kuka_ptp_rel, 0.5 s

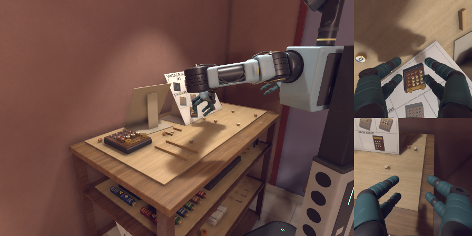R joints 104 84 -117 134 -124 30 -58, 481 -192 149, 65 46 -61, 58 -82 0, 49, tips 19 -32 131, 19 32 131, -19 32 131, -19 -32 131. L joints 66 71 -77 126 -127 85 134, 460 302 82, 37 22 -91, 16 94 29, 41, tips 19 28 131, 19 -28 131, -19 -29 131, -19 29 131. Torso joints 746. Base. Camera -474 876 418, 86 -40 -33, -42 -91 0

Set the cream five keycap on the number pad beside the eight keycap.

R: PTP_REL {A1 0.06, A2 0.11, A3 0.03, A4 0.14, A5 0.04, A6 0.09, A7 -0.03}
R: GRIP(48.1)
L: PTP_REL {A1 3.18, A2 -26.17, A3 -0.42, A4 -18.33, A5 4.98, A6 1.51, A7 -3.43}
L: GRIP(40.9)
